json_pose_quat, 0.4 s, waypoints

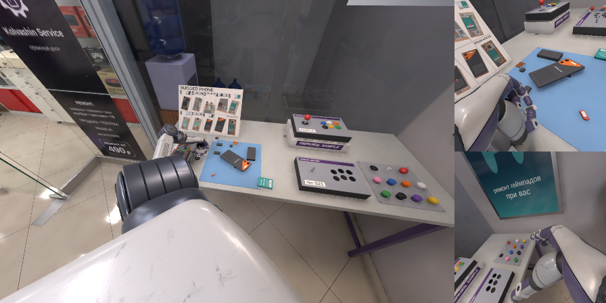R 529 -133 417, 58 58 -57, 73 -68 7, 96, tips 15 -12 123, 21 106 124, 4 106 125, -13 107 122, -28 104 102. L 294 616 55, 16 -44 -88, -98 -18 -8, 1, tips 18 -35 107, 19 -56 109, 7 -44 66, -10 -42 59, -22 -41 53. Base. Head 57 46. Camera 93 68 671, 37 58 -72, 84 -54 0
{"right": {"position": [0.529, -0.133, 0.417], "rotation": [0.158, -0.806, -0.370, -0.435], "gripper": 0.096, "thumb": [0.015, -0.012, 0.123], "index": [0.021, 0.106, 0.124], "middle": [0.004, 0.106, 0.125], "ring": [-0.013, 0.107, 0.122], "little": [-0.028, 0.104, 0.102]}, "left": {"position": [0.294, 0.616, 0.055], "rotation": [0.121, 0.741, -0.627, 0.208], "gripper": 0.001, "thumb": [0.018, -0.035, 0.107], "index": [0.019, -0.056, 0.109], "middle": [0.007, -0.044, 0.066], "ring": [-0.010, -0.042, 0.059], "little": [-0.022, -0.041, 0.053]}, "base": [0.000, 0.000, 0.000], "head": [1.002, 0.804]}

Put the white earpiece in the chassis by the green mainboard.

{"right": {"position": [0.529, -0.133, 0.416]}, "left": {"position": [0.262, 0.709, 0.056], "rotation": [0.069, 0.850, -0.455, 0.258], "gripper": 0.000, "thumb": [0.018, -0.039, 0.104], "index": [0.019, -0.051, 0.106], "middle": [0.006, -0.045, 0.065], "ring": [-0.010, -0.042, 0.058], "little": [-0.022, -0.042, 0.052]}}
